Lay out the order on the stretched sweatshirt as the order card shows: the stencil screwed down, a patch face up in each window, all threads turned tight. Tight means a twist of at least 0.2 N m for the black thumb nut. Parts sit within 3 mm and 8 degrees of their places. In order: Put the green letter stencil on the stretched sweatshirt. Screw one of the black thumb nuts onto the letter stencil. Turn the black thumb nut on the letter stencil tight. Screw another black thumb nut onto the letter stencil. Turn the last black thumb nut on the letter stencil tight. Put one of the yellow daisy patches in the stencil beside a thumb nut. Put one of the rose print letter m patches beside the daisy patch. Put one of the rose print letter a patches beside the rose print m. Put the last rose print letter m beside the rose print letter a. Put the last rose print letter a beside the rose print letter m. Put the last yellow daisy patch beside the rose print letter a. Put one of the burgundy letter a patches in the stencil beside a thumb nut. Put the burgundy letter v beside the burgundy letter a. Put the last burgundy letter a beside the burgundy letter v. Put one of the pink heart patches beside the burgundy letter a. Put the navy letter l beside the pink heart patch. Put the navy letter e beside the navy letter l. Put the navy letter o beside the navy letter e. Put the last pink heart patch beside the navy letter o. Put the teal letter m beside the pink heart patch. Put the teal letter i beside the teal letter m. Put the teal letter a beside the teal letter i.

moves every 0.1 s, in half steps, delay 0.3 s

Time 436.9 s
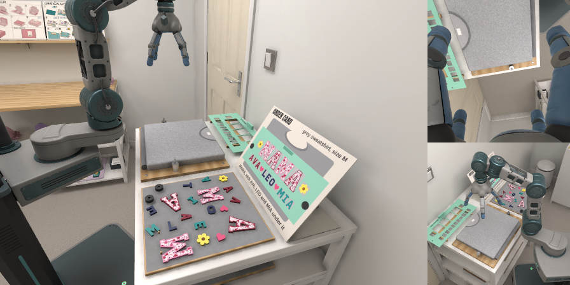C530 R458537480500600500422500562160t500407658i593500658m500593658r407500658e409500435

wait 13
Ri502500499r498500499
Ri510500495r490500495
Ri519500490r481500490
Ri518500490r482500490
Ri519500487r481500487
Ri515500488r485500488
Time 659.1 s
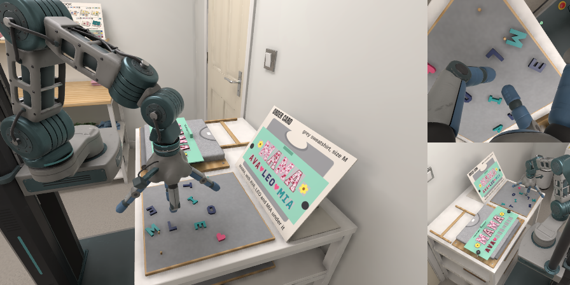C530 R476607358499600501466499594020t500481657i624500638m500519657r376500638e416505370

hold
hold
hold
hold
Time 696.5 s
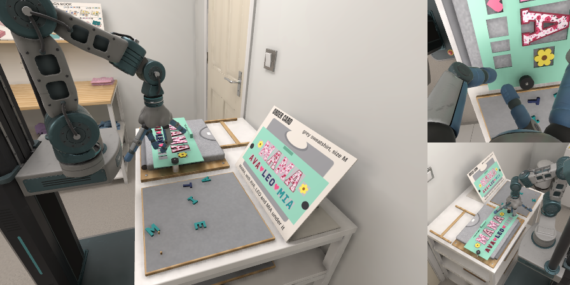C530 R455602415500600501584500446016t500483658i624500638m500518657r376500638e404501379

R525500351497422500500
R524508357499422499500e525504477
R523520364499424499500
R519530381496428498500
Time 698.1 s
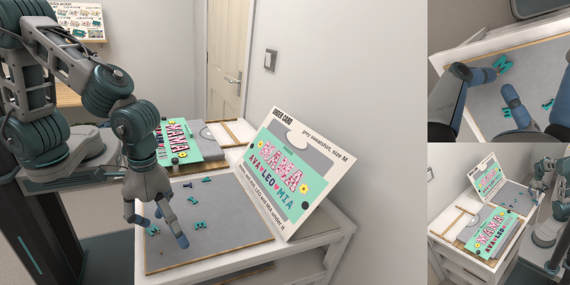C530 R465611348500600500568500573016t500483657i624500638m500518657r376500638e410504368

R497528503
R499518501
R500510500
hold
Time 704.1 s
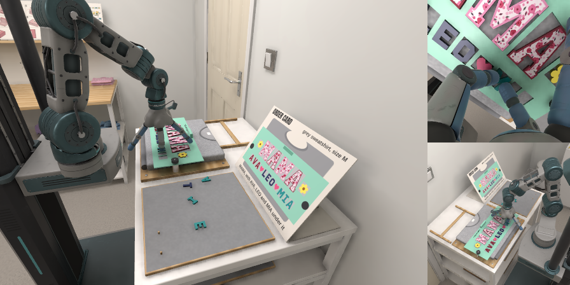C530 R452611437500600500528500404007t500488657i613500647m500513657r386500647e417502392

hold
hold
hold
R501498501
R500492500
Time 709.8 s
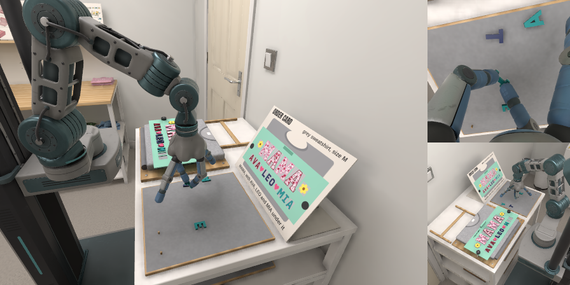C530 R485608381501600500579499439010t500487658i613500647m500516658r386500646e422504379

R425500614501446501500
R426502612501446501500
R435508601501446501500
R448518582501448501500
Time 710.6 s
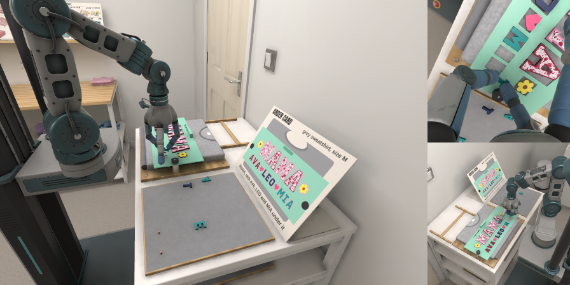C530 R458603423501600499599499512010t500487658i611500648m500516658r389500648e411500384

R501512501
hold
hold
hold
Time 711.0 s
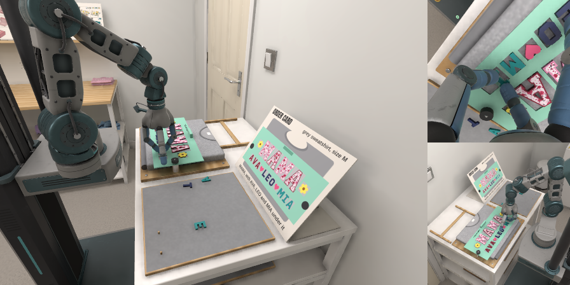C530 R454609430500600500596500529010t500487658i611500648m500516658r389500648e414501388

hold
hold
R500502500500498500500
R500504500
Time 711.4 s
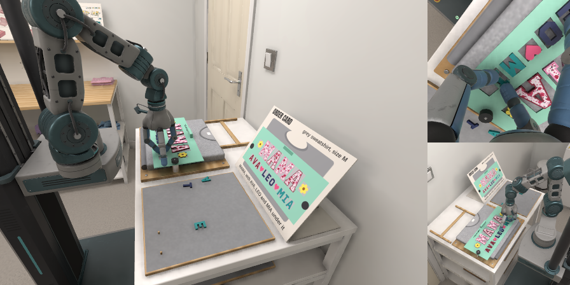C530 R454610430500600500596500529010t500487658i611500648m500516658r389500648e414501388

R500506500
R500506500
R500506500
R500504500
hold
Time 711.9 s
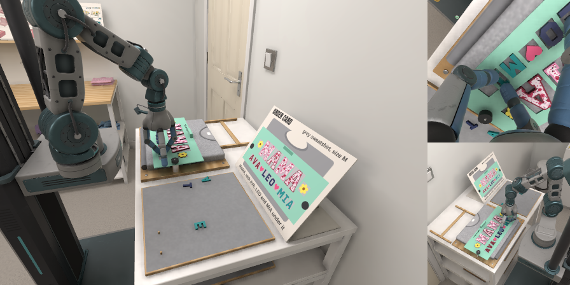C530 R454611430500600500595500530010t500487658i611500648m500516658r389500648e414501389

hold
Rt500503498i502500499m500495497r499500499
Rt500500498i506500496m500498498r494500496
Rt500497499i509500494m500501499r492500494
Rt500496500i509500493m500502500r492500494
Rt500496501i508500493r493500494
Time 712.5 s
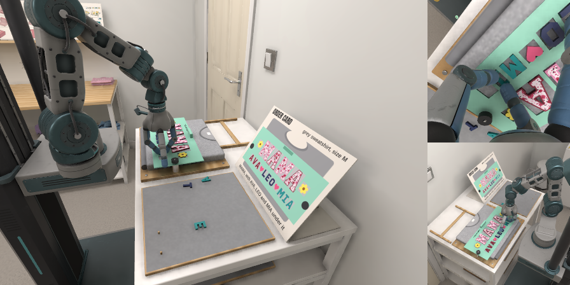C530 R454611430500600500595500530010t500487658i612500647m500516658r388500647e415501389

Rr495500496
Rt500499500
R500498500r498500498
R500492500
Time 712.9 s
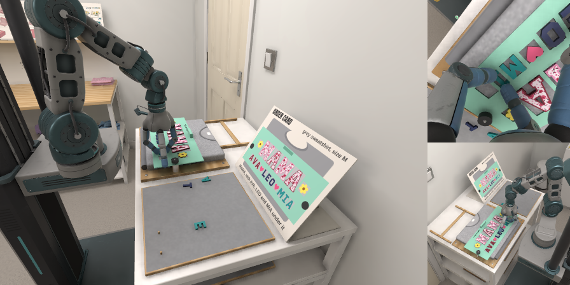C530 R454611430500600500595500530015t500483658i622500640m500517657r379500640e415501389

R500484500r499500499
R506478495500506500500
R516478488500516500500
R538476476500534500500
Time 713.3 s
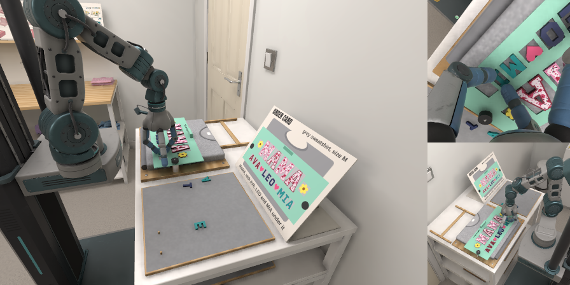C530 R454611430500600500595500530017t500482657i624500638m500518657r377500638e415501389

R564472461500552500500
R588474445500564500500
R607484430500568500500
R617500424500568500500
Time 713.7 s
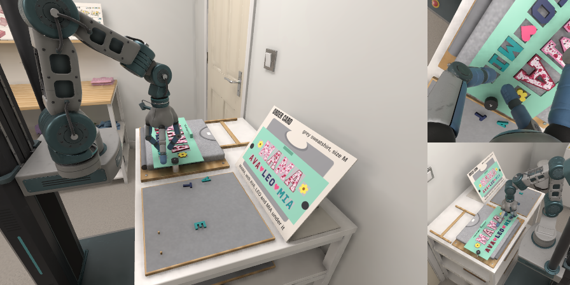C530 R459605426500600500599500513017t500482657i624500638m500518657r376500638e413501387

R616518425499568499500
R598530436499564499500
R575536451499558499500
R550532469499544499500
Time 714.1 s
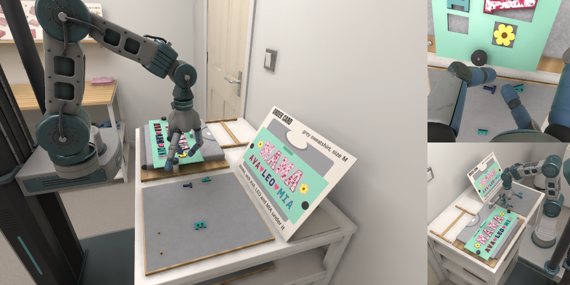C530 R482603411499600500593501464017t500482657i624500638m500518657r376500638e421503387

R528522486500524497500
R510512496500510497500
hold
hold
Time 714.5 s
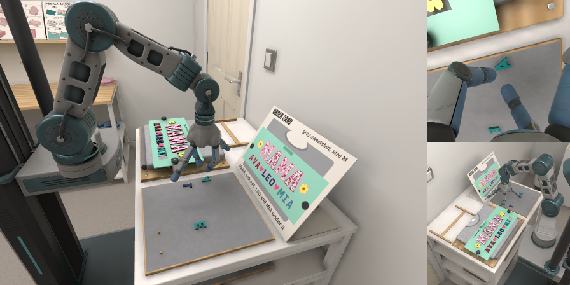C530 R496610402499600500573501432017t500482657i624500638m500518657r376500638e436507388

hold
hold
R504508504e504512499
R508518509e514514504
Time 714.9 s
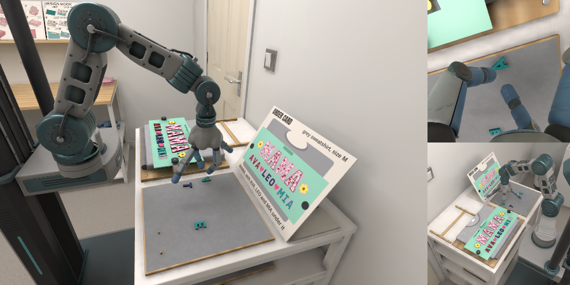C530 R497611401500600500571500430017t500482657i624500638m500518657r376500638e437508388

R509530510500498500500
R509538510
R505536506
R501528501
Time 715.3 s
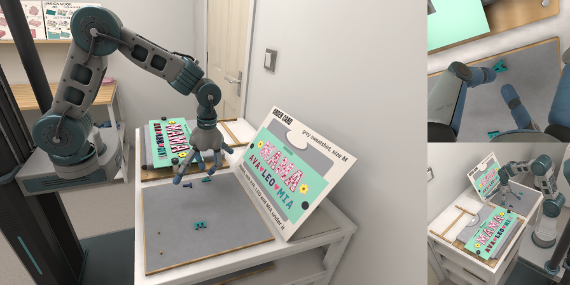C530 R497612402500600500571500430017t500482657i624500638m500518657r376500638e438509388

R500518500
R500510500
hold
hold
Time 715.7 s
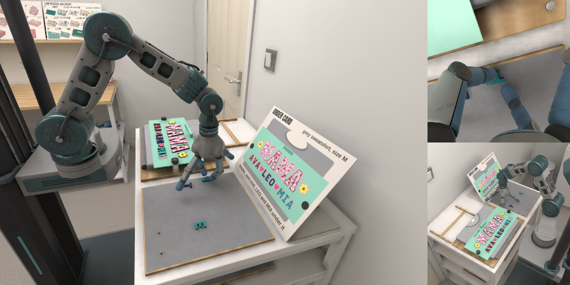C530 R499620403500600500572500431017t500482657i624500638m500518657r376500638e443511389

hold
Rt500505500m500495500
hold
Rt500505500m500495500
Rt500505500m500495500
Rt500505500m500495500
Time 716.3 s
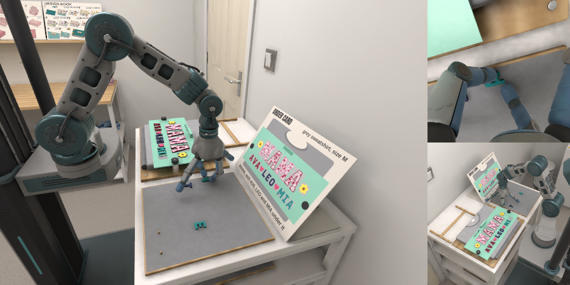C530 R499621403500600500572500431015t500483657i624500638m500517658r376500638e443512390

Rt500505500m500494500
Rt500501499m500498499
Rt500503497i498500502m500494496r502500502
Ri496500504r503500503
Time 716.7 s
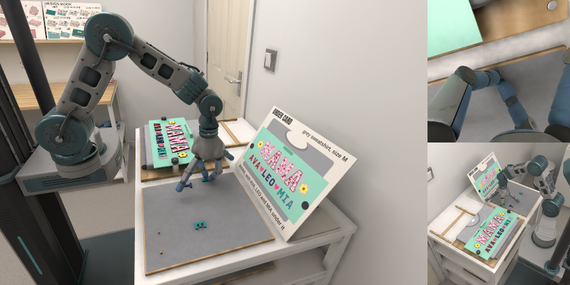C530 R499620403500600500572500431003t500490658i624500638m500512658r376500638e443512389

Rt500504498i495500504r504500504
Ri496500504r506500505
Ri496500503r507500505
R500494500i495500504r507500505
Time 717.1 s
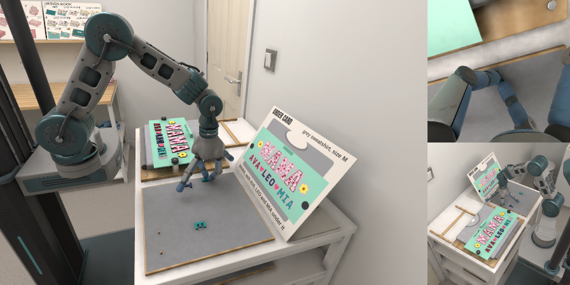C530 R499621403500600500572500431003t500489657i622500640m500511658r378500640e443512389

R500482500r505500504
R499462501500494500500i496500503
R494442503500486500500
R487432506500462500500
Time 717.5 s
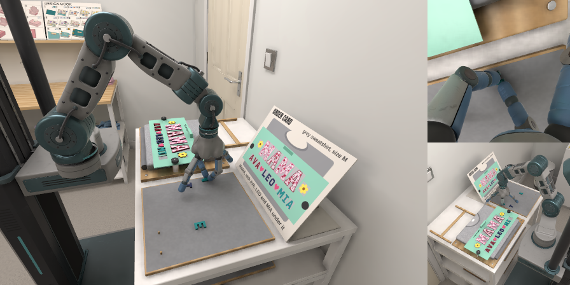C530 R499620403500600500572500431003t500489658i616500645m500511658r386500646e443512389

R474434513500430500500
R459450518499408501500
R445472523499398501500
R438488527499394501500
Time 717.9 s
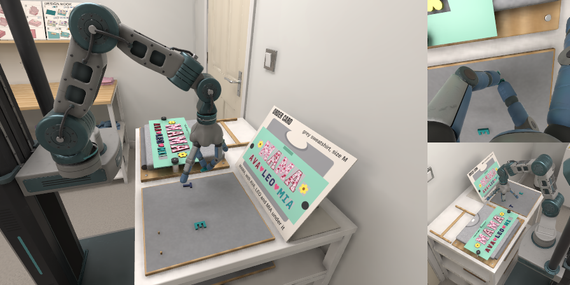C530 R497608404500600500585500447003t500490657i613500647m500511658r387500647e437508388

R433496528500392500500i498500501r501500501
R432500526500392500500
R433500528500392503500
R432500529500392503500r499500499
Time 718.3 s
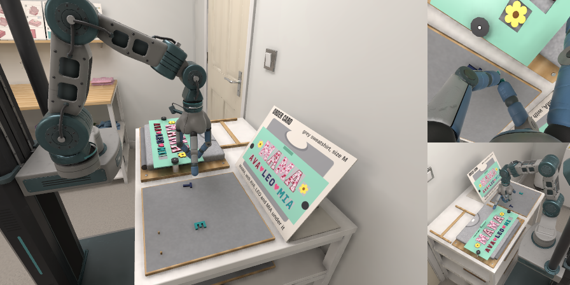C530 R485602410501600500598499519003t500490657i613500647m500511658r388500647e426504387

R432500529499392501500r498500498
R433500528500392500500
R436500528500392500500r501500501
R442506525499394501500
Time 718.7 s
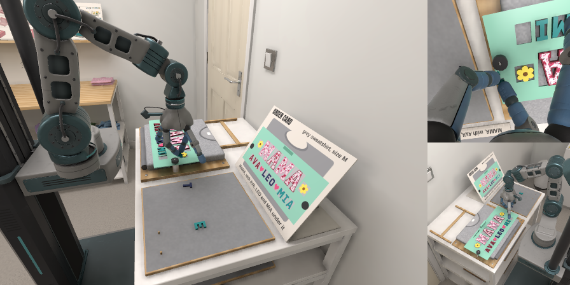C530 R471602416500600500555500584003t500490657i611500648m500511658r388500648e416501386

R451518520499398501500
R467526514500418503500r499500499
R481530509500448503500r497500498
R490526504500474500500
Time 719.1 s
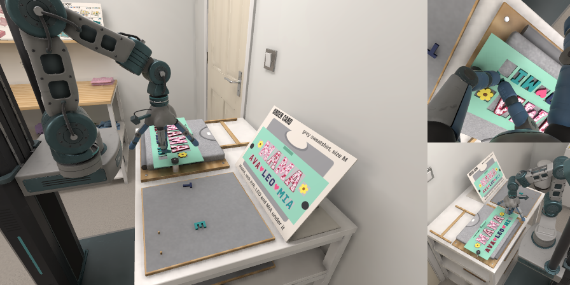C530 R458603421501600500479500598003t500490657i611500648m500511658r388500648e409500383

R496518501r499500499
R500510500r498500499e500504508
hold
Rr501500500
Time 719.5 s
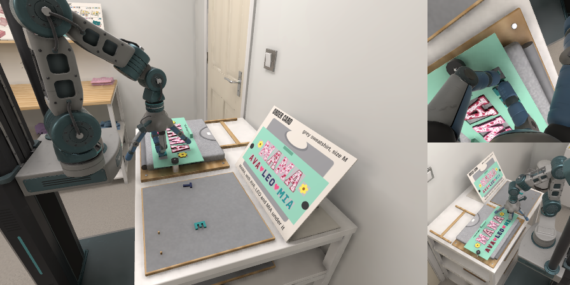C530 R454609423500600500447500585003t500490657i611500648m500511658r385500646e411500384

Rr499500499
Rr501500500
R499500499r503500502
R499502499
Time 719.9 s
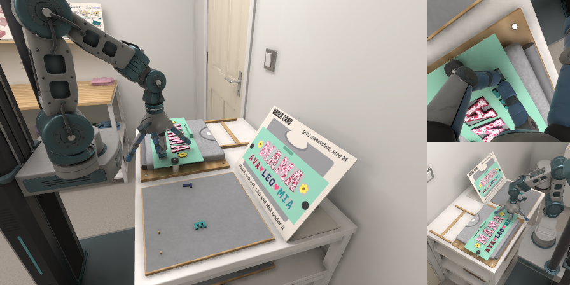C530 R454610423500600500447500585003t500490657i611500648m500511658r385500646e411501385

R501504499
R501504499
R500506500
R500506500
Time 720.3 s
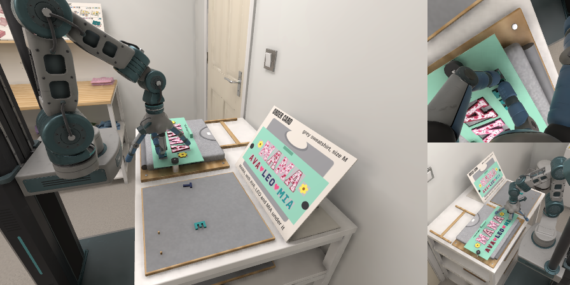C530 R454610423500600500447500585003t500490657i611500648m500511658r387500647e411501385

R500506500
R500504500
hold
hold
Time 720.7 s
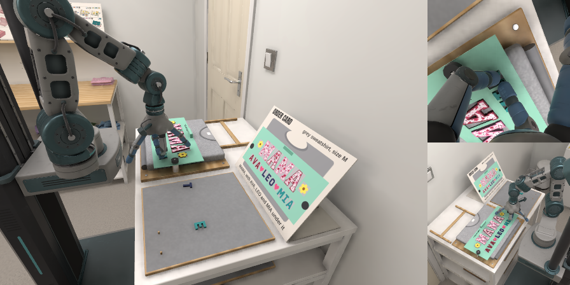C530 R454611423500600500447500585003t500490657i611500648m500511658r388500648e411501385

Rt500502499i501500499m500496498r499500500
Rt500494500i506500496m500504499r494500496
Rt500485501i510500493m500513500r490500492
Rt500484500i511500491m500516500
Rt500489500r494500495
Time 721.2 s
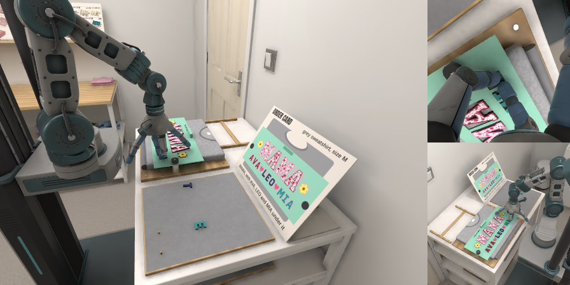C530 R454611423500600500447500585003t500489657i612500648m500511658r387500647e412501385

Rm500511501r496500496
Rm500510502
Rm500509502
hold
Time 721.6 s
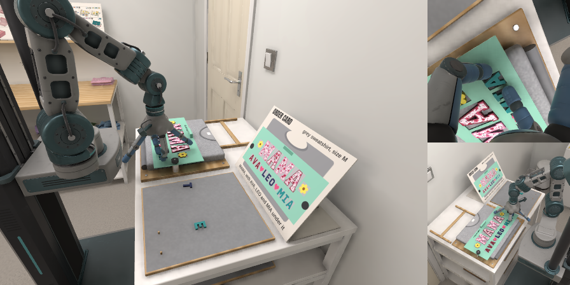C530 R454611422500600500447500585027t500474658i622500640m500520655r379500641e412501385

R500500500m500507503
R500494500
R500484500
R500474500m500500501
R500466500m500496499
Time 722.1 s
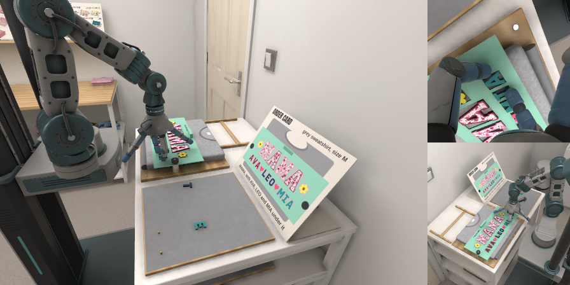C530 R454611423500600500447500585036t500473658i624500638m500528657r376500638e411501385

R496452501
R489432502
R479418503m500498499
R467416503
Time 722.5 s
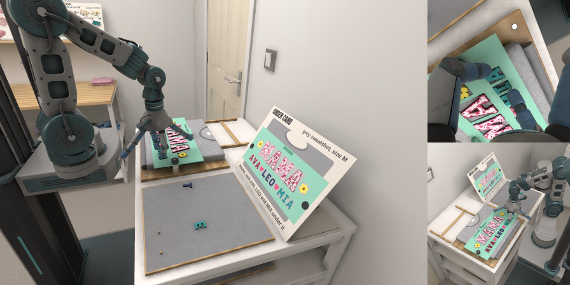C530 R454606423501600500447500585039t500473658i624500638m500531659r376500638e409501383

R455426503
R446440506e469504466
R444456507
R450472505
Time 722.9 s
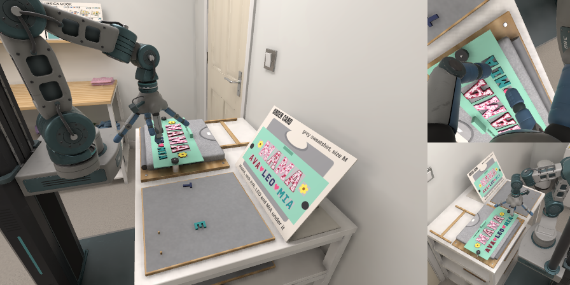C530 R450590423501600500447500585036t500473658i624500638m500528657r376500638e401501375

R462486502
R474494502
R486496502
hold
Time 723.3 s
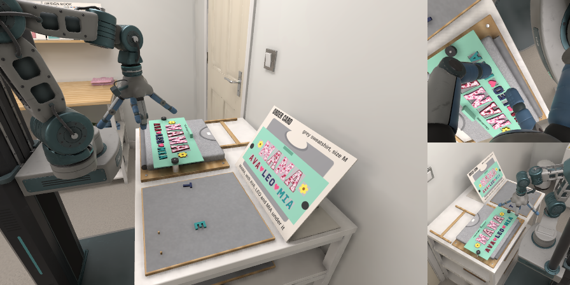C530 R440581424501600500447501585036t500473658i624500638m500528657r376500638e396502367

hold
hold
hold
hold
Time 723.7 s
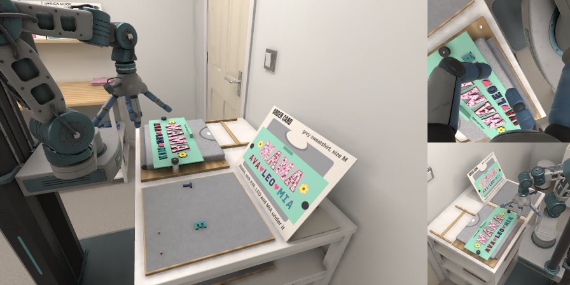C530 R435579425501600500447500585036t500473658i624500638m500528657r376500638e395502365

hold
hold
hold
hold
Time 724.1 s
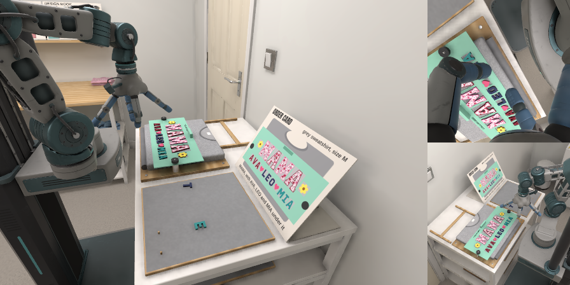C530 R435579425500600500447500585036t500473658i624500638m500528657r376500638e395502366

hold
hold
hold
hold
